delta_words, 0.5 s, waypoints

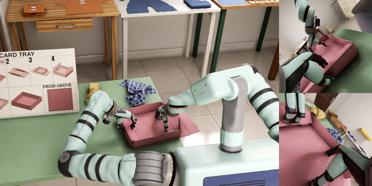R 128 959 1144, -1 100 2, -38 -3 93, 81, tips 13 -8 103, 18 89 104, 4 90 105. L -31 937 1077, 7 100 3, -93 8 -36, 34, tips 13 -19 104, 18 -65 105, 3 -67 105. Base. Camera 972, 2 57 82, 100 -3 0

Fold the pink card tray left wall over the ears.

R right 2 down 9 tipnear 1 cw 1 close 11t503501500i500500500m498493502 L left 2 down 4 away 1 tipaway 0 close 6t500498500i500504500m500504500 B500500500
